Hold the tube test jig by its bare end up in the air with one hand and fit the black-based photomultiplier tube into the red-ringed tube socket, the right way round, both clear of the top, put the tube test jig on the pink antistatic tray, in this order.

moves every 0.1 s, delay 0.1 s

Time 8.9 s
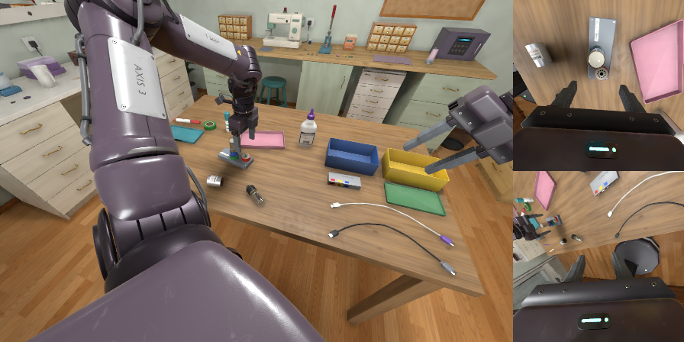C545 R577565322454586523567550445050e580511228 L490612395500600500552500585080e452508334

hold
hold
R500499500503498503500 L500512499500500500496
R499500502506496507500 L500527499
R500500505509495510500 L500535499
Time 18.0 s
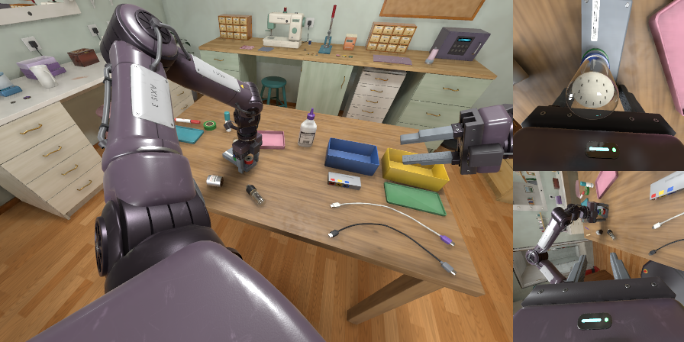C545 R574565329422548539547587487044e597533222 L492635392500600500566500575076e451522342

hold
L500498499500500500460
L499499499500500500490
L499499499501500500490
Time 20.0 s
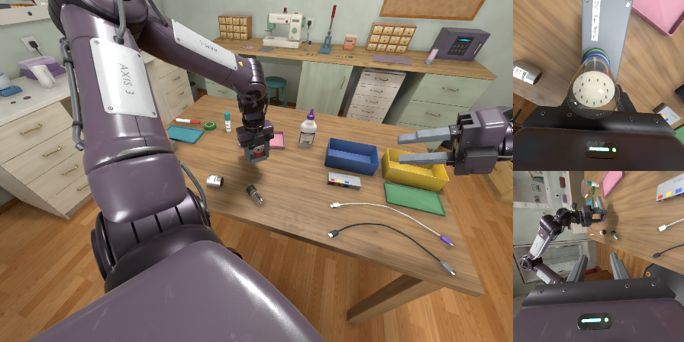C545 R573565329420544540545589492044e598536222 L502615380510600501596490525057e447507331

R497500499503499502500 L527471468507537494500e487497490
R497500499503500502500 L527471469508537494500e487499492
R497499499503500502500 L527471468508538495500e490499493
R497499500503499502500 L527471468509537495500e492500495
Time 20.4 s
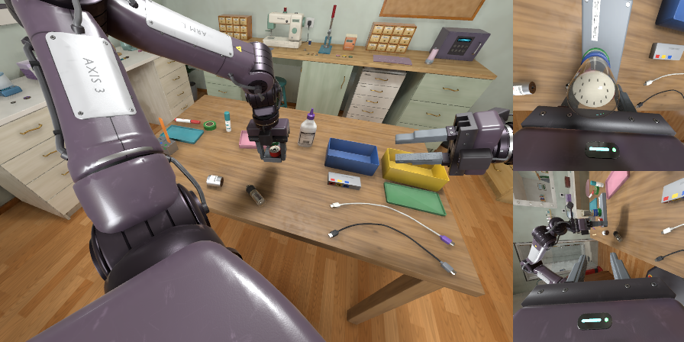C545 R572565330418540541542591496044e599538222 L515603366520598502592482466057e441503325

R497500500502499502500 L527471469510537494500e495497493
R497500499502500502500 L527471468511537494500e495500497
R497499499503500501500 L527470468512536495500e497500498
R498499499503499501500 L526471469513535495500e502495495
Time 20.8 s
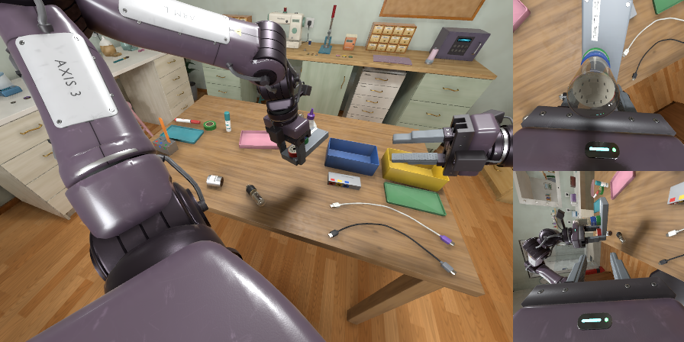C545 R570565331416536542539592500044e600541222 L527590352529596503556485418057e437503322

R498499499502499502500 L523476473511530495500e502499499
R498500499 L517481479508522496500e502502503
R498500500501500500500 L509489489505512498500e502501503
R498499499501500500500 Le503500502
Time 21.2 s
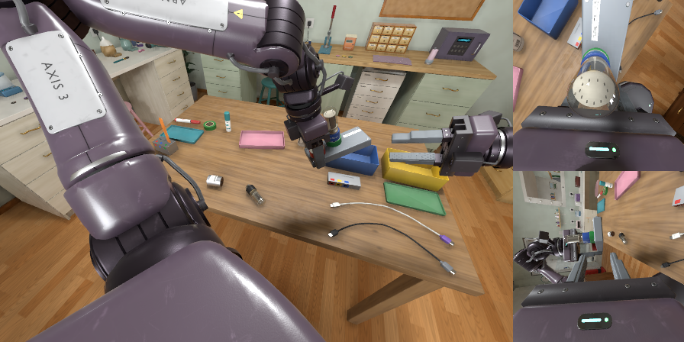C545 R570565331415533542538593503044e600543222 L537580341536593503513499401057e436502321

L500499498
L500499498500500499500
R498500499500500500492
R487503504 L499498499
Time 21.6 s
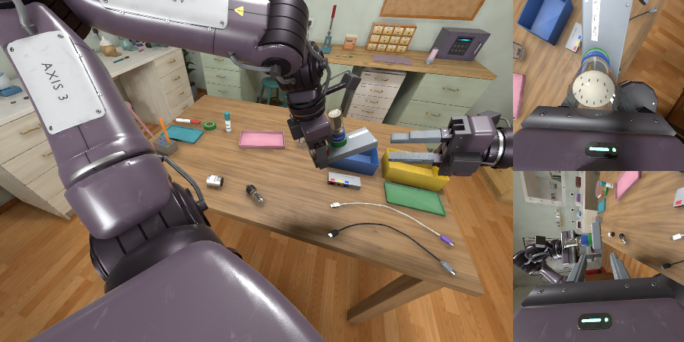C545 R569565331415533542538593504044e600543222 L538579340537593504510500400057e437502321

R475507510
R469510513
R470510512
R476508509
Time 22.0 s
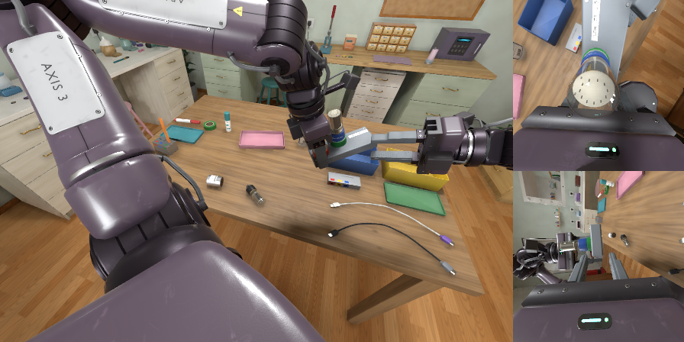C545 R560568336415533542538593504036e598546226 L537579341537593504509500400057e436502321

R484505506
R491502502
hold
R500499498
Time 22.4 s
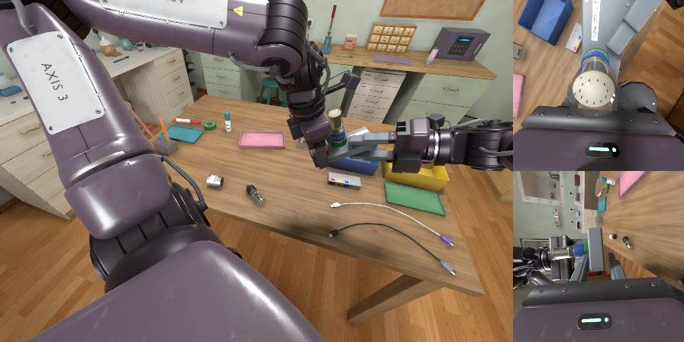C545 R553571340415533542538593504036e597548229 L538579341537593504510500400057e437502321

R500499498501500500464
hold
hold
hold
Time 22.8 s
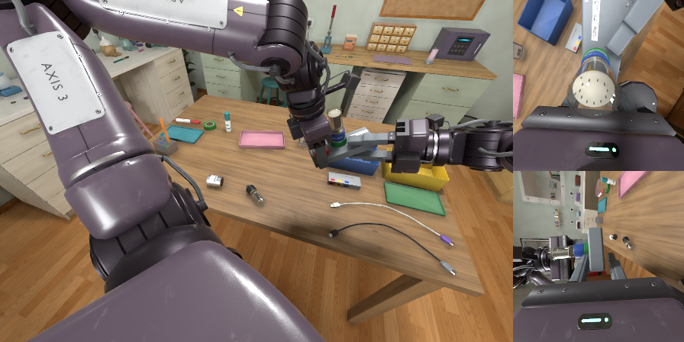C545 R553571340415532542537593504035e597549229 L538579341537593504510500400057e437502321

R500499498
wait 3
L500499498500500500519
hold
hold
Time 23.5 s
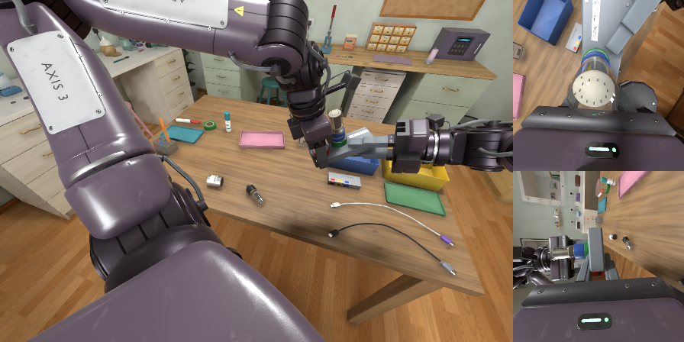C545 R553571339415532542538593504020e597549229 L538579341537593504510500400057e437502321

hold
hold
hold
L492499498501501501500
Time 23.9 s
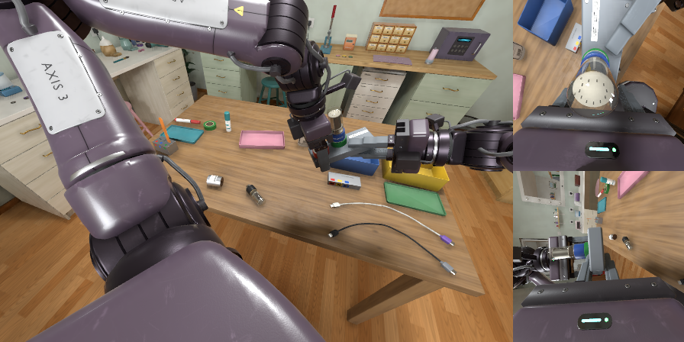C545 R553571339415533542538592504020e597548229 L538579340537593504510500400076e437502321

L479497498503504503500
R503496500500503500500 L469499499507509507500e488500491
R509492502500507500500 L466504502513515513500e498499497
R516489505500511500500 L468511504515520517500e509499505
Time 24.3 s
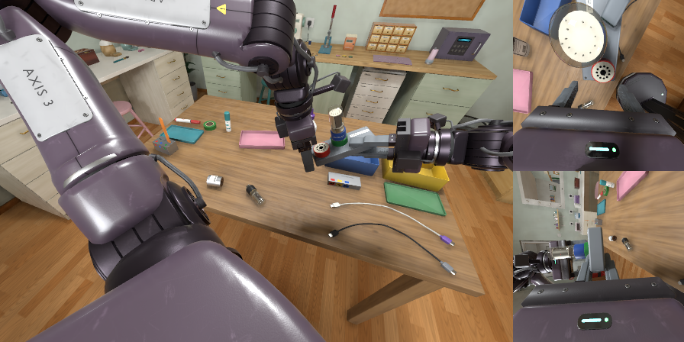C545 R554571340417533545538592502020e597549228 L528579341531595508499509400076e432503318

R522487508499514500500 L473516505514522520500e517494508
R524484510500516500500 L475522506513522521500e524493511
R524484509500517500500 L475528507512522522500e528491510
R524484509500518500500 L474535506510521522480e534491511
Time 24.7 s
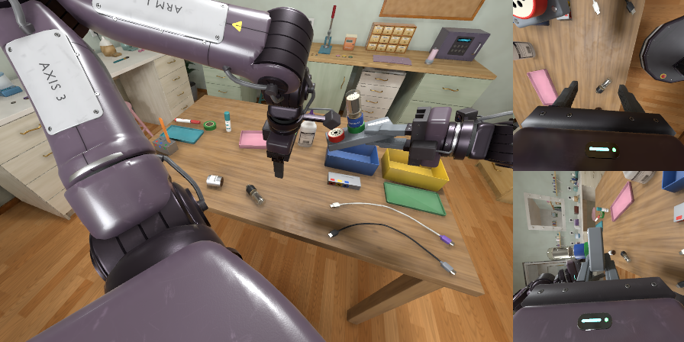C545 R564565345429534562538592493020e600549224 L516588344507597522461523411076e437502321

R525483509501517500500 L476542505508520522500e541497519
R525483508501517500500 L477545506506519521500e546503523
R525484508501517501500 L478547507504518521500e550510525
R522485507502515501500 L481541507503515519500e547516524
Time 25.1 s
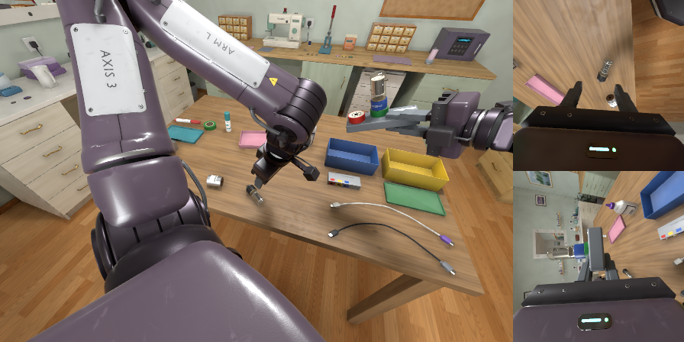C545 R575558349449534579535592483020e602549219 L505607348483592535430513430056e454501328

R519487506502513501500 L485532509502512515500e539517519
R512490503501509500500e499504502 L490520507501507509500e524514513
R503495499 L495508502501503504500
R499498498
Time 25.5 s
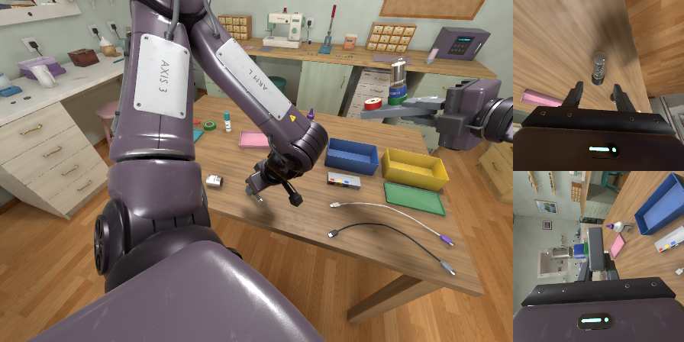C545 R582554352462533587531592478020e603550218 L499620351471587540419500442056e469507336

hold
hold
hold
L496512506500500499492
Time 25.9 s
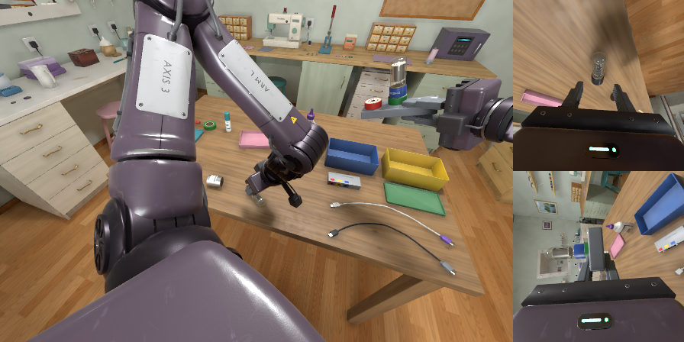C545 R582554352462533587531592478020e603550218 L499620351471586541418500442056e470507336

L492525512
L491527512
R500499498501500501500 L492522510e499519513
R500498497 L494515506e494519512
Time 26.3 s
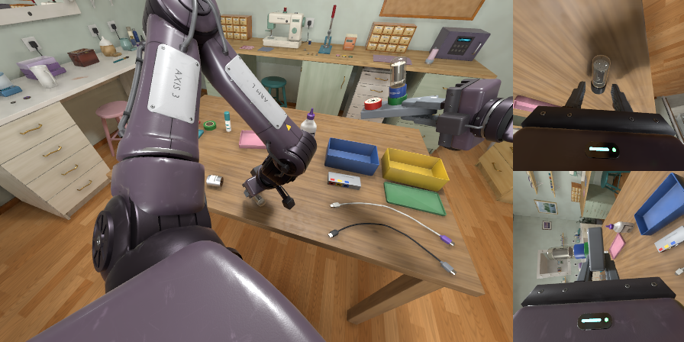C545 R582554352462533586531592478020e603550218 L497630356471587541418500442048e471512340

R499498498501500500500 L495509503e496515508
L498504501
hold
hold
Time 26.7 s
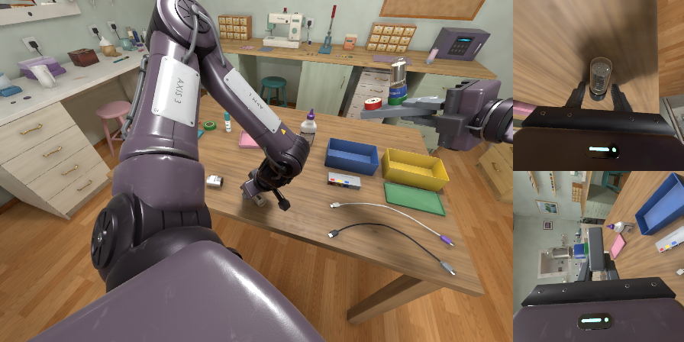C545 R582554352462532587531593479020e603551218 L495634358471587541418500442048e469518343

L500498499500499500460
L500499499500499500460
L500499499500500500460
hold
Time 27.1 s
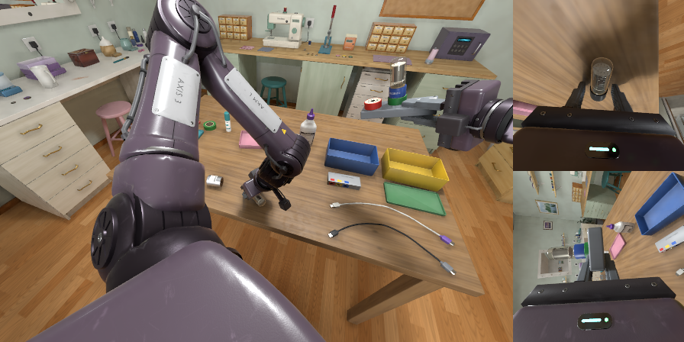C545 R582554352462532587531593479020e603551218 L495634358471587540419500442048e469518343

hold
L499499499500500500461
hold
hold
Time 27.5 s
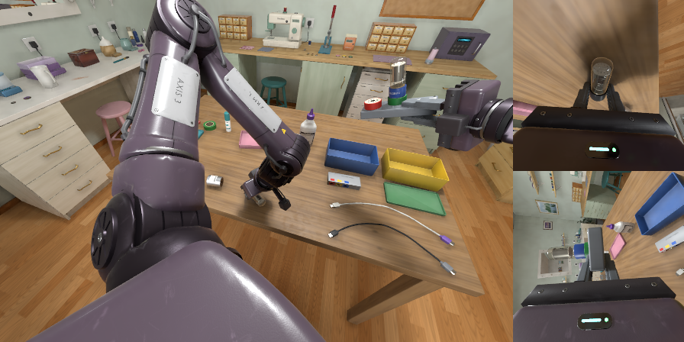C545 R582554352462532587531593479020e603551218 L495634358471587540419500442031e469518343

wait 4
L501485499500499495500
L504471499499498490500
L510464499497497485500
L517463501496496482500
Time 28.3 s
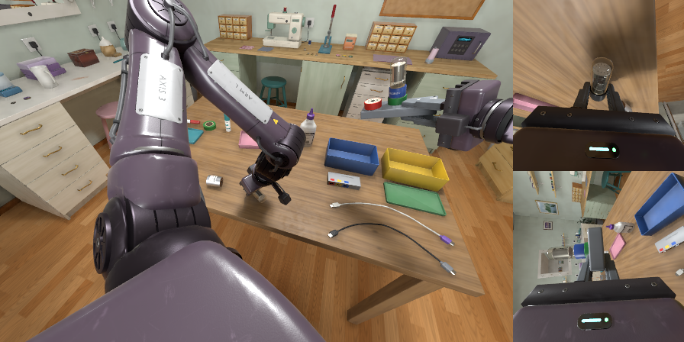C545 R582554352462532587531593479020e603551218 L496628358478589539420506441031e458516341

L522465502495496481500e455503483
L525467503495496480500e464503483
L526467503494495480500e468510487
L526468503493495480500e472515491
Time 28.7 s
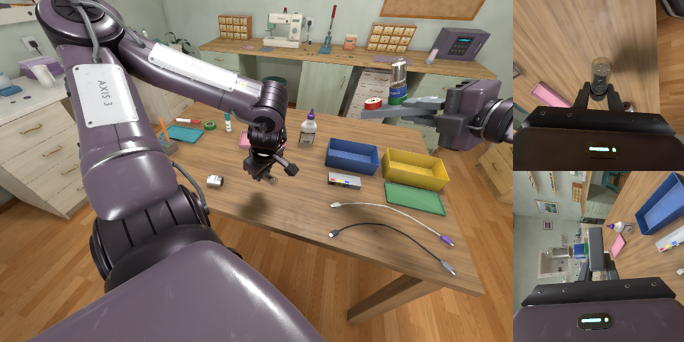C545 R582554352462532587531593479020e603551218 L506613360503595531428523435031e436518334

L526468503492496480500
L525467503491496481500
L525466502491496481500
L525466502490496481500
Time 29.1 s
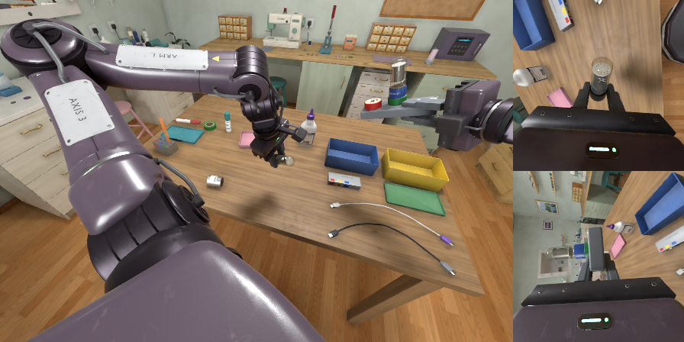C545 R582554352462532587531593479020e603551218 L518599361530593520442534426031e425525330

L524467502489496482500
L524467502489496482500
L524466502488496482500
L524465502487497483500
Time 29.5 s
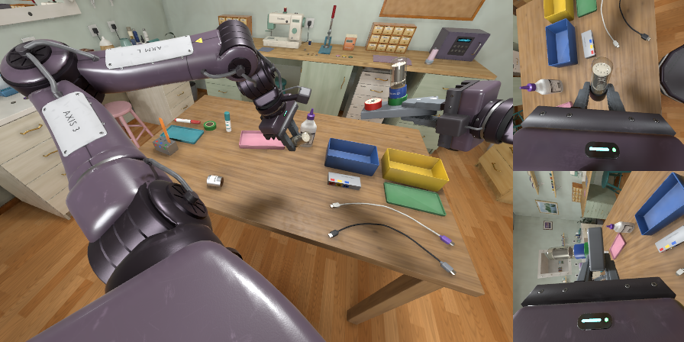C545 R582554352462532587531593479020e603551218 L529584363554584508457536417031e421531329

L524465502487498483500
L524465502487498483500
L523465501486498484500
L522465501486499484500e513526515
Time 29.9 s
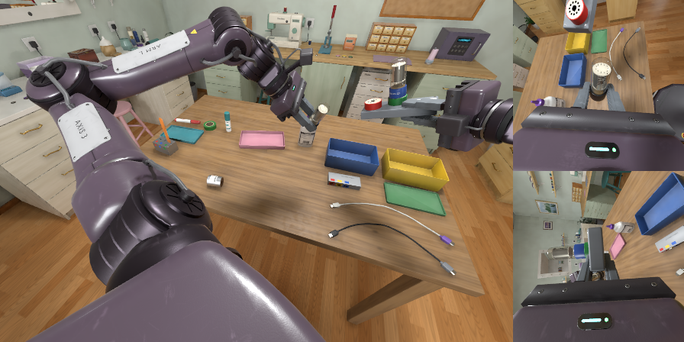C545 R582554352462532587531593479020e603551218 L540569364574567494469527409031e422538333

L523465502485500484500
R500498498 L523464502485500485500
L522464501485501485500
L522466500484502485500
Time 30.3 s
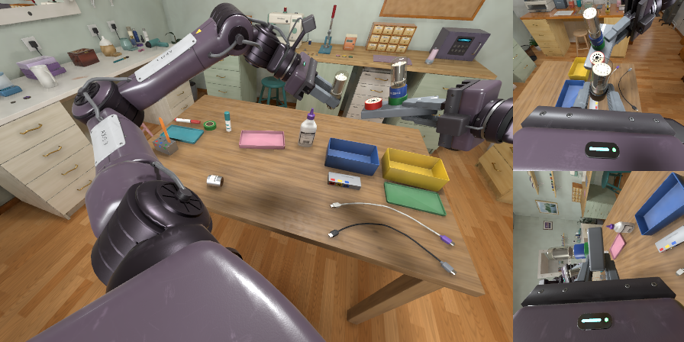C545 R582554352462532587531593479020e603551217 L550553366587545482474511404031e429550340

L525474497484502486500
L528482494485502487500
L525494492488502490500
L519503491493501493500
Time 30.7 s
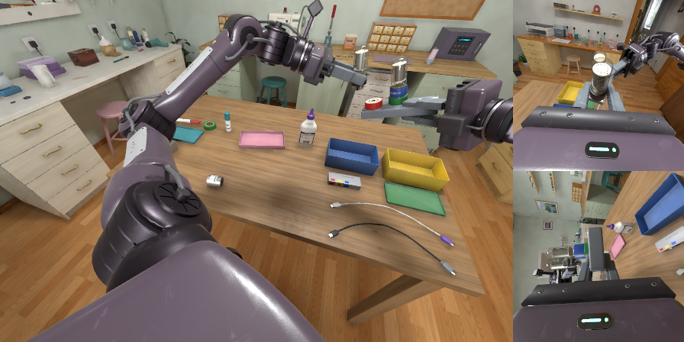C545 R582554352462533587531593479020e603550217 L562542365593520470471493404031e440562345

L509503494497501496500
hold
L499499497500500500500
hold
